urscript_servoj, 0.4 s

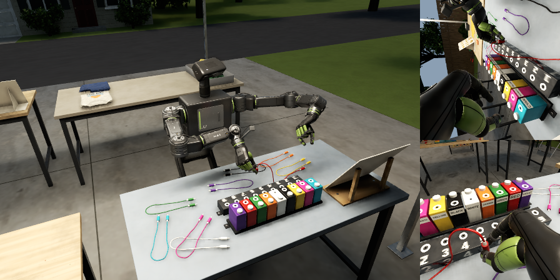R joints 87 13 -89 108 37 -93 144, 510 64 113, 37 48 -80, 79 -61 -1, 2, tips 15 35 124, 16 58 126, 6 45 63, -10 43 57, -22 42 52. L joints 94 66 -75 81 127 -66 -104, 568 318 234, 70 -14 -70, 20 98 0, 13, tips 15 -27 124, 15 -66 125, 6 -44 74, -10 -40 66, -21 -39 60. Torso joints 357. Base. Camera 1495 -566 935, -81 32 -49, 39 92 -4
servoj([1.5160, 0.2277, -1.5609, 1.8881, 0.6417, -1.6298, 2.5133]) # right
rq_move(251) # right
set_thumb([0.015, 0.035, 0.124]) # right
set_index([0.016, 0.058, 0.126]) # right
set_middle([0.006, 0.045, 0.063]) # right
set_ring([-0.010, 0.043, 0.057]) # right
set_little([-0.022, 0.042, 0.052]) # right
servoj([1.6438, 1.1459, -1.3164, 1.4210, 2.2092, -1.1507, -1.8135]) # left
rq_move(221) # left
set_thumb([0.015, -0.027, 0.124]) # left
set_index([0.015, -0.066, 0.125]) # left
set_middle([0.006, -0.044, 0.074]) # left
set_ring([-0.010, -0.040, 0.066]) # left
set_little([-0.021, -0.039, 0.060]) # left
set_torso([0.357])
set_base([0.000, 0.000, 0.0000])

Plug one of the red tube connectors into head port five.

servoj([1.5162, 0.2286, -1.5614, 1.8882, 0.6427, -1.6289, 2.5107]) # right
rq_move(255) # right
set_thumb([0.016, 0.042, 0.122]) # right
set_index([0.017, 0.051, 0.123]) # right
set_middle([0.006, 0.045, 0.064]) # right
set_ring([-0.010, 0.043, 0.056]) # right
set_little([-0.022, 0.041, 0.052]) # right
set_thumb([0.015, -0.028, 0.124]) # left
set_index([0.016, -0.066, 0.125]) # left
set_ring([-0.010, -0.040, 0.065]) # left
set_base([0.000, 0.000, 0.0001])
